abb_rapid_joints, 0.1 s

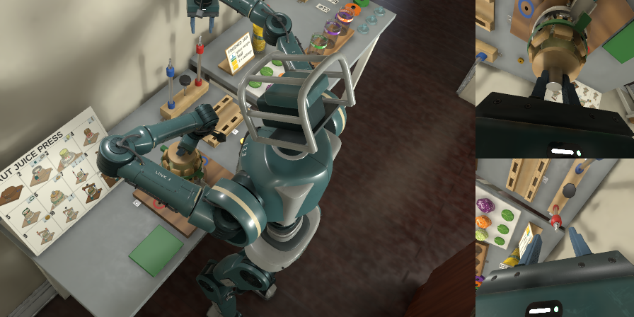R joints 107 31 -106 38 -76 97 -130, 612 -366 336, 0 -1 -100, 71 71 -1, 54. L joints 103 17 -102 123 -100 88 -54, 361 35 234, 33 12 -94, -34 94 0, 27. Torso joints 455. Base. Camera -175 659 1395, 26 -50 -82, -80 -59 11
T_ROB_R: MoveAbsJ [106.7,31.1,-106.1,37.5,-76.0,97.1,-129.8], vmax, fine, tool0;
T_ROB_R: g_MoveTo 53.9;
T_ROB_L: MoveAbsJ [103.5,16.6,-101.8,123.1,-100.1,88.3,-53.5], vmax, fine, tool0;
T_ROB_L: g_MoveTo 27.2;
Set_torso [454.8];
Set_base [0.0,0.0,0.0];

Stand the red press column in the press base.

T_ROB_R: MoveAbsJ [105.4,30.9,-106.1,37.1,-76.1,96.0,-129.6], vmax, fine, tool0;
T_ROB_L: MoveAbsJ [103.2,16.4,-102.3,123.3,-101.2,88.2,-52.8], vmax, fine, tool0;
T_ROB_L: g_MoveTo 18.3;
Set_base [-0.1,0.0,0.0];
